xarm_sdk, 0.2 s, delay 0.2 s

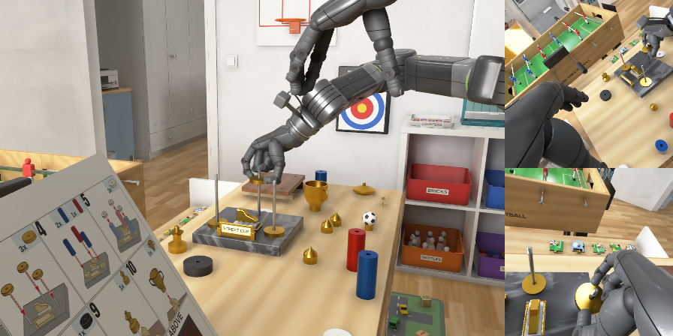R 542 -342 846, 28 22 -94, 64 -77 1, 21, tips 17 22 107, 17 71 108, 6 45 64, -10 42 58, -22 41 52. L 449 25 1081, -9 -11 -99, -82 58 1, 96, tips 15 12 123, 21 -106 124, 4 -106 125, -13 -107 122, -28 -104 102. Base. Camera 596 604 1125, -4 -97 -25, -100 5 0
right.set_servo_cartesian([541.6, -341.5, 846.1, 179.3, -20.6, 40.2])
right.set_gripper_position(188)
right.move_thumb(16.6, 21.5, 106.6)
right.move_index(16.7, 70.9, 107.9)
right.move_middle(6.2, 44.6, 64.1)
right.move_ring(-10.5, 41.7, 57.7)
right.move_little(-21.8, 41.0, 52.2)
left.set_servo_cartesian([448.8, 24.7, 1080.6, 179.7, -8.1, -125.2])
left.set_gripper_position(850)
left.move_thumb(15.1, 12.0, 123.1)
left.move_index(21.1, -105.7, 124.2)
left.move_middle(4.0, -106.2, 125.3)
left.move_ring(-12.5, -106.9, 121.6)
left.move_little(-28.1, -104.4, 102.2)
base.move(0.0, 0.0, 0.0)

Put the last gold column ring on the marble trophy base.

right.set_servo_cartesian([541.2, -341.5, 787.0, 179.2, -20.7, 40.2])
right.set_gripper_position(52)
right.move_thumb(16.6, 24.2, 105.4)
right.move_index(17.3, 66.0, 106.5)
right.move_middle(6.2, 44.7, 64.1)
right.move_ring(-10.6, 41.9, 57.5)
right.move_little(-21.3, 40.6, 52.1)
left.set_servo_cartesian([448.7, 24.5, 1080.6, 179.7, -8.1, -125.2])
base.move(0.0, -0.1, 0.0)
